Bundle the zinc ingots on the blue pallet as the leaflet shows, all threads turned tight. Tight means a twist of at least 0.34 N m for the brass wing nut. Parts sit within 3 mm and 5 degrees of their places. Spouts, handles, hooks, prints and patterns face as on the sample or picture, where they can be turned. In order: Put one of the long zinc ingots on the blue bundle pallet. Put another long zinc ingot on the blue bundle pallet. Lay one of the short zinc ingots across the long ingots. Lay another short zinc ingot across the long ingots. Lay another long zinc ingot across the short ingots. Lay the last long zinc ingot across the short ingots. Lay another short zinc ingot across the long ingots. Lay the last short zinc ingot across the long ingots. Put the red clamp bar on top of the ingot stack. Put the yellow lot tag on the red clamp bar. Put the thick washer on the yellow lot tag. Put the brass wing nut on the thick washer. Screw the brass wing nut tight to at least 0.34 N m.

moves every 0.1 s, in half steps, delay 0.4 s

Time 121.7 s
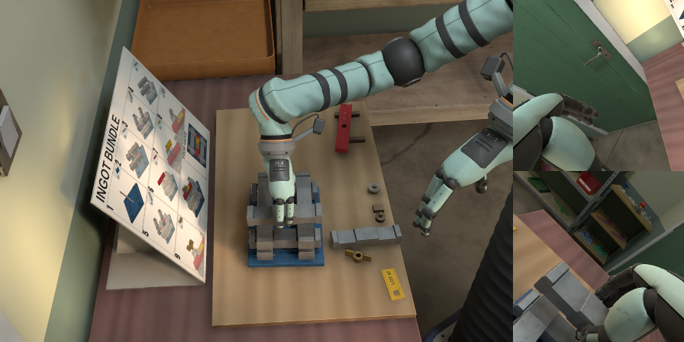C548 R502714408501600497497497400025t512520604i517558605m503558605e563677468 L552644355500600500584500553081t513510603i518411604m503410605e626582318

R504496498
R502500499501500502500
R502504499502500504500
R504504498
R504502500e504506489
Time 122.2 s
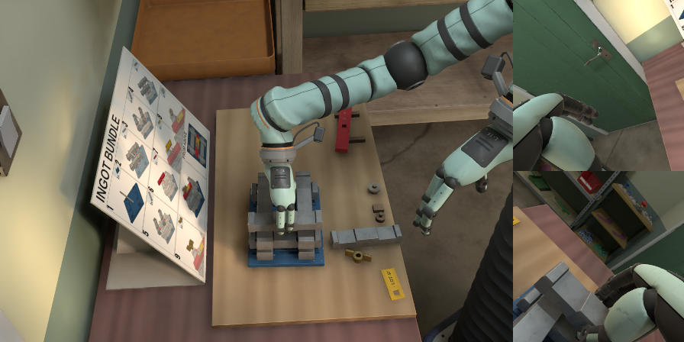C548 R502717408500600496497496400025t512520604i517558605m503558605e564677468 L552644356500600500584500553081t513510603i518411604m503410605e626582318

R504500500
R504500500
R503500501
R502500499
R504498498
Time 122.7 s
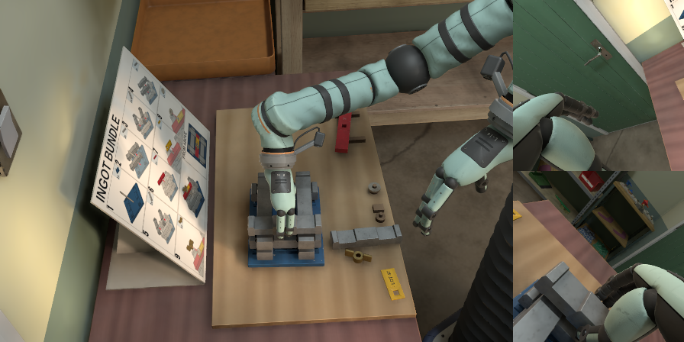C548 R502719408498600497497497400025t512520604i517558605m503558605e565679467 L552644356500600500584500553081t513510603i518411604m503410605e626582318

R504496500
hold
hold
R504496498t501511498i500493499m500496499
Rt500501500i500499500m500499500
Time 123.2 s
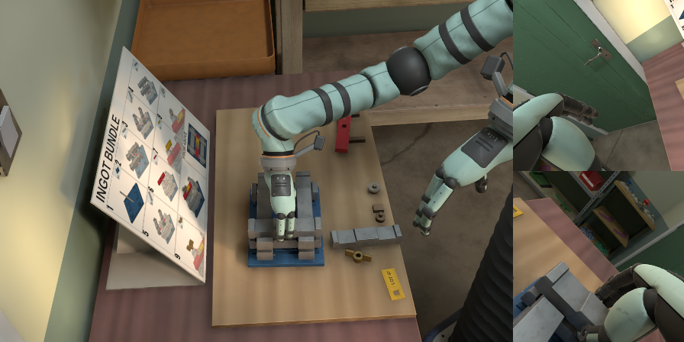C548 R502721408498600497497497400025t512520604i517558605m503558605e565679466 L552644356500600500584500553081t513510603i518411604m503410605e626582318

Rt500499500i500501500m500501500
R503496501t500499500i500502500m500502500
Rt500499500i500502500m500503500
Rt500498500i500503500m500503500
Rt500494500i500506500m500505500
Rt500495500i500504500m500503500
Rt500497500
hold
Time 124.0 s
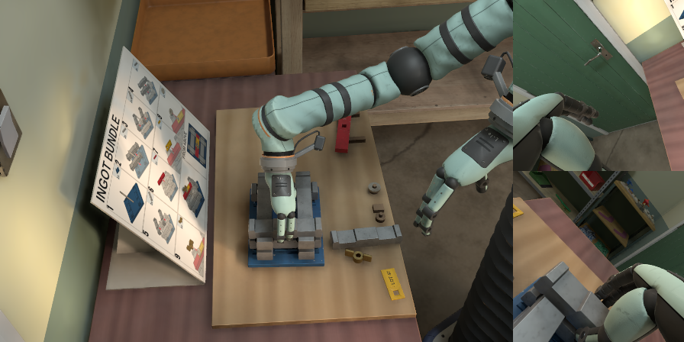C548 R502721408498600497497497400031t512518605i518561606m503561606e565679466 L552644356500600500584500553081t513510603i518411604m503410605e626582318

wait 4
R502488499
R503474501
R514460502499500503500
R535454503499498507500
R560462508499496512500
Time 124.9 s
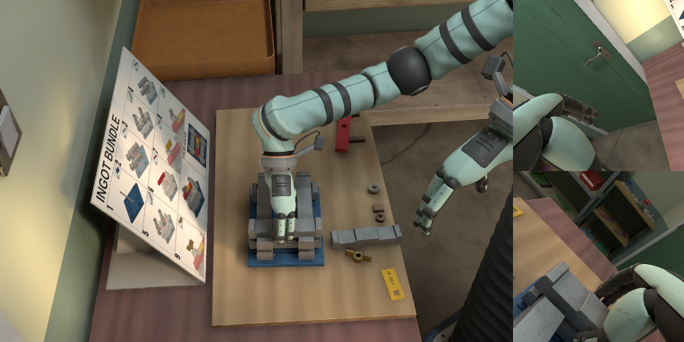C548 R502721408498600497497497400038t512513605i518565606m503564606e565679466 L552644356500600500584500553081t513510603i518411604m503410605e626582318

R586480510499494516500
R599494510498494519500
R604502510497494520500e585540544
R603510509497494520500e591538535
R598518509497494517500e594534531
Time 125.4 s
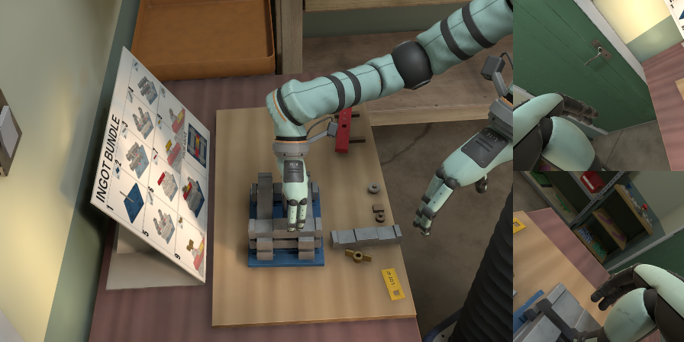C548 R514712409489599496500496400038t512513605i518565606m503564606e573683478 L552644356500600500584500553081t513510603i518411604m503410605e626582318

R582536508498494514500
R556556505498496510500
R532560502498498505500
R514550502499498503500
R504532500e515506490
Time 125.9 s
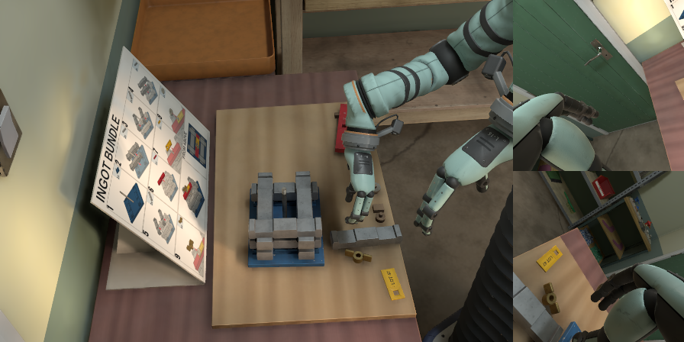C548 R539717412472596493506494400038t512513605i518565606m503564606e598693488 L553644356500600500584500554081t513510603i518411604m503410605e626582318

hold
hold
hold
R503508501
R503518501
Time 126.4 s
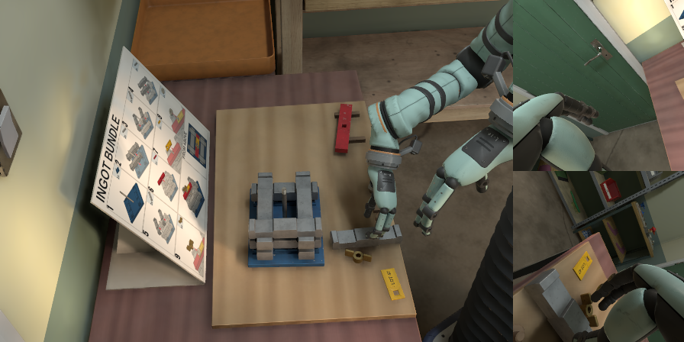C548 R543729413469595492508494400038t512513605i518565606m503564606e606695487 L552644356500600500584500553081t513510603i518411604m503410605e626582318

R503522501
R504522498
R504522498500502500500
R503520501
R503510501
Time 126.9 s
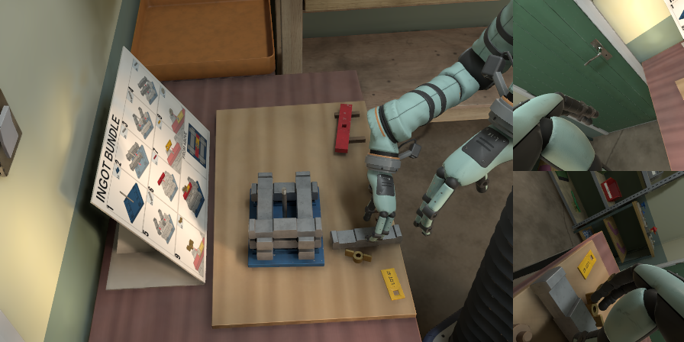C548 R543732413469595492508494400038t512513605i518565606m503564606e607696486 L552644356500600500584500553081t513510603i518411604m503410605e626582318

hold
hold
Rt500505500i500496500m501496500
Rt500507500i500494500m501494500
Ri500494500
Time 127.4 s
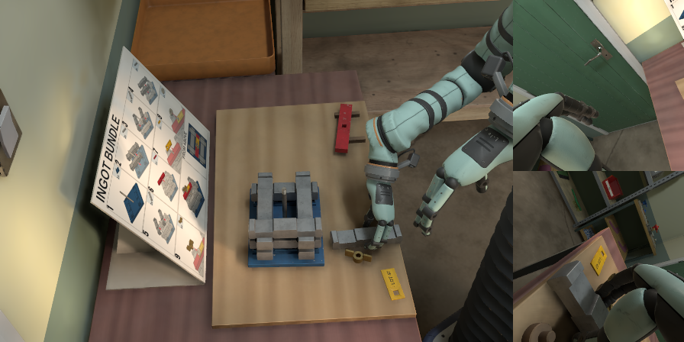C548 R543737413470595492507494400038t512513605i518565606m503564606e608696485 L552644356500600500584500553081t513510603i518411604m503410605e626582318

Rt500506500i500494500m500499500
Rt500501499i500498499m500498499
Rt501511497i500493498m500495498
Rt502521493i500487496m500492497
Rt503527491i499482495m500490497
hold
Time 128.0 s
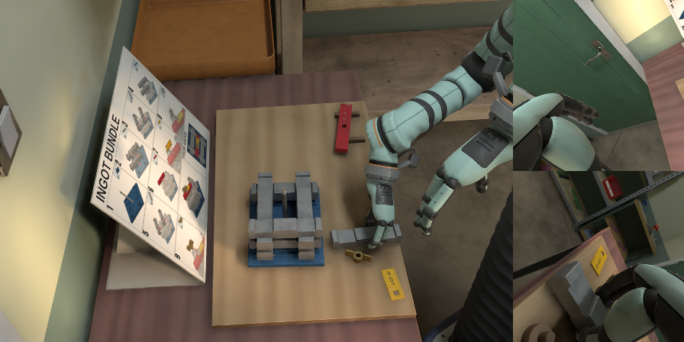C548 R543737413470595492507494400028t512519605i518559606m504560606e608696485 L552644356500600500584500553081t513510603i518411604m503410605e626582318

Rm500490497
R503494501i500483494
R502480504
R505462509e498496510
R505436515e494492519
R506416521t502524491i499485495m500492497e485484532
R505396529t501523492i499486496m500493497e473476540
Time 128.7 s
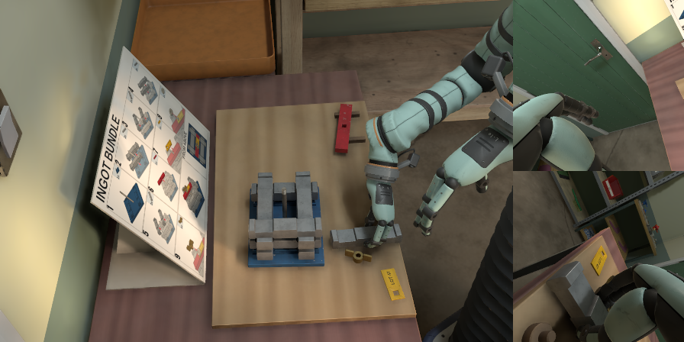C548 R543736413470595492507494400025t513521604i518557605m503558605e608696486 L552644356500600500584500553081t513510603i518411604m503410605e626582318

R498390532
R472404539500502500500t501522493i499487496
R445422541500504500500
R421452542500506500500e444470513
R406480541501506502500
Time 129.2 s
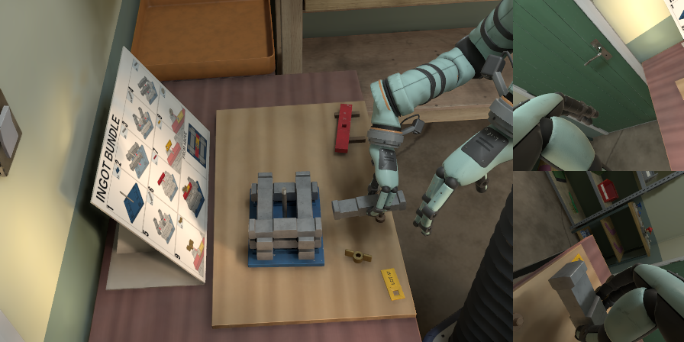C548 R543714420470595492507494400025t513521604i518558605m503559605e603691495 L552644356500600500584500553081t513510603i518411604m503410605e626582318

R402494536501506502500
R404502535501508502500
R413518533501508502500
R429534527499506503500e471504465
R459542516
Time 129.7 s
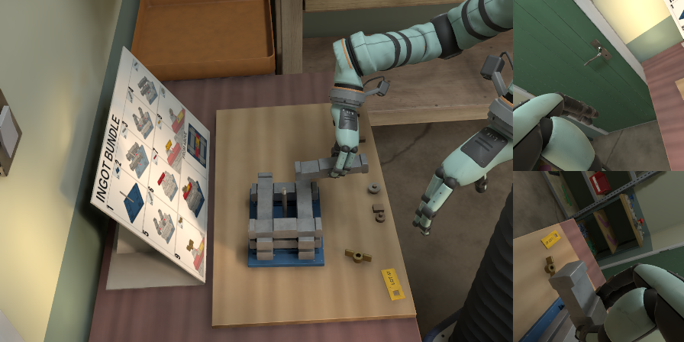C548 R521704431470595494502494400025t513521604i518558605m503559605e587682498 L552644356500600500584500553081t513510603i518411604m503410605e626582318

R488542504
R503522501
R504502500
hold
Rt500522493i499486496
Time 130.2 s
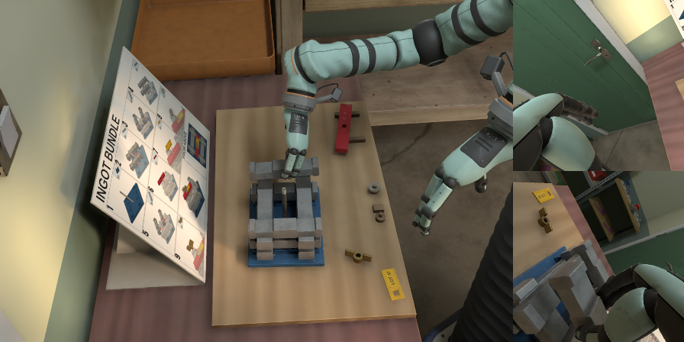C548 R504716437470595494498493400025t513521604i518558605m503559605e582683492 L552644356500600500584500553081t513510603i518411604m503410605e626582318

hold
R504498500503500505500
R506502499505498509500
R506504499505498509500
R506504499502498508500
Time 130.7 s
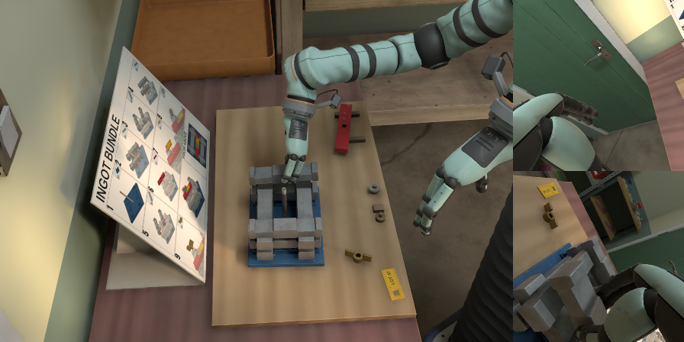C548 R504716438468595495498494400025t513521604i517558605m503559605e582683491 L552644356500600500584500554081t513510603i518411604m503410605e626582318

R506504499501500506500
R504502498
R504500498
R504500500
R504502500
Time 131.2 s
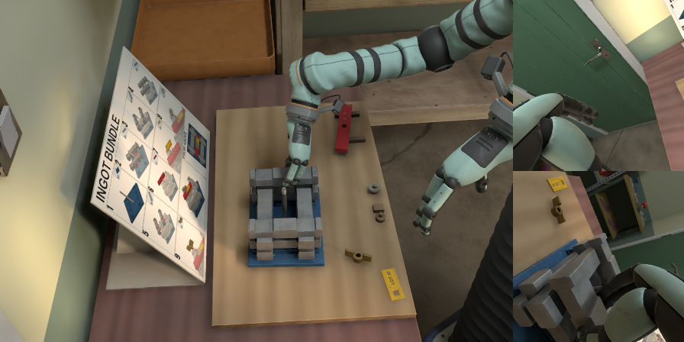C548 R505719438462593497499496400025t513521604i517558605m503559605e585685491 L552644356500600500584500553081t513510603i518411604m503410605e626582318

R504500500
R504496498
hold
Rt499522493i500486496
hold
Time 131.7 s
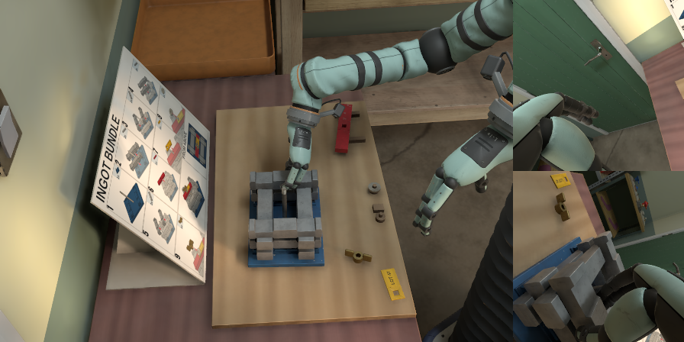C548 R504721438462593497499496400025t513521604i517558605m503559605e585686490 L552644356500600500584500553081t513510603i518411604m503410605e626582318

R503496501t499517495i500489497m501494498
Rt500506499i500496500m500498500
Rt501499500i500501500m500501500
Rt501499500
Rt500498500i499502500m500502500
Rt500498500i499502500m500502500
